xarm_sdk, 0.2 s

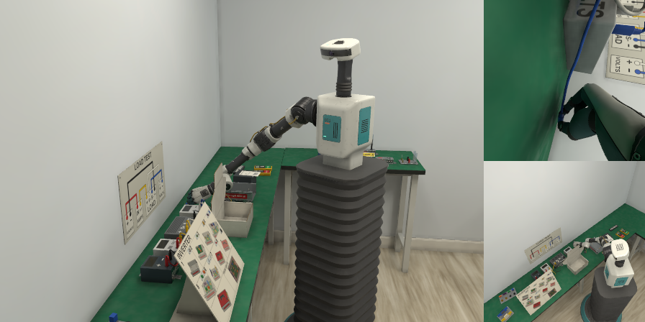R 260 -727 18, 16 -82 -55, 99 16 4, 0, tips 11 35 124, 17 56 126, 6 45 63, -10 43 56, -22 42 51. Base. Camera 1626 973 920, -69 -66 -30, -69 72 -1
arm.set_servo_cartesian([259.7, -726.8, 17.8, 175.3, 56.8, 95.4])
arm.set_gripper_position(1)
arm.move_thumb(10.6, 35.3, 124.3)
arm.move_index(16.9, 55.9, 126.4)
arm.move_middle(6.2, 45.0, 63.3)
arm.move_ring(-10.1, 42.7, 55.8)
arm.move_little(-21.8, 41.8, 51.0)
base.move(0.0, 0.0, 0.0)

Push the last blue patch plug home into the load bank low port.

arm.set_servo_cartesian([259.6, -729.9, 15.0, 175.3, 56.9, 93.9])
arm.set_gripper_position(0)
arm.move_thumb(13.4, 45.3, 121.6)
arm.move_index(18.2, 44.6, 122.7)
arm.move_middle(6.2, 44.9, 63.3)
arm.move_ring(-10.3, 42.9, 55.5)
arm.move_little(-21.4, 41.7, 51.7)
base.move(0.2, -0.1, 0.0)
